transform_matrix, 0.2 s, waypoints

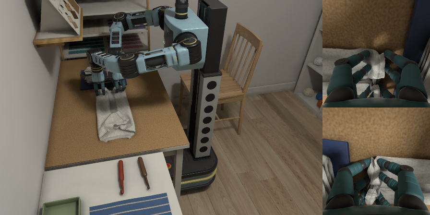R 392 -26 794, 0 4 -100, -15 99 4, 8, tips 19 -15 128, 19 9 126, -19 11 127, -19 -11 127. L 499 -25 795, 1 4 -100, 0 -100 -4, 29, tips 18 25 130, 19 -21 130, -19 -19 129, -19 23 130. Base. Camera 432 1284 1640, -17 -78 -60, -98 21 0
right matrix: -0.989 -0.146 -0.001 0.392 -0.146 0.988 0.041 -0.026 -0.005 0.041 -0.999 0.794; gripper: 0.008; thumb: 0.019 -0.015 0.128; index: 0.019 0.009 0.126; middle: -0.019 0.011 0.127; ring: -0.019 -0.011 0.127
left matrix: 1.000 0.003 0.007 0.499 0.003 -0.999 0.036 -0.025 0.007 -0.036 -0.999 0.795; gripper: 0.029; thumb: 0.018 0.025 0.130; index: 0.019 -0.021 0.130; middle: -0.019 -0.019 0.129; ring: -0.019 0.023 0.130
base: 0.000 0.000 0.000

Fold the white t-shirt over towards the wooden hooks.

right matrix: -0.989 -0.150 0.002 0.391 -0.149 0.988 0.033 -0.021 -0.007 0.032 -0.999 0.792; gripper: 0.032; thumb: 0.019 -0.025 0.131; index: 0.019 0.025 0.132; middle: -0.019 0.025 0.132; ring: -0.019 -0.025 0.131
left matrix: 1.000 0.003 0.006 0.499 0.003 -0.999 0.036 -0.019 0.007 -0.036 -0.999 0.793; gripper: 0.018; thumb: 0.018 0.019 0.129; index: 0.019 -0.013 0.127; middle: -0.019 -0.012 0.128; ring: -0.019 0.014 0.127
base: 0.000 -0.001 0.000
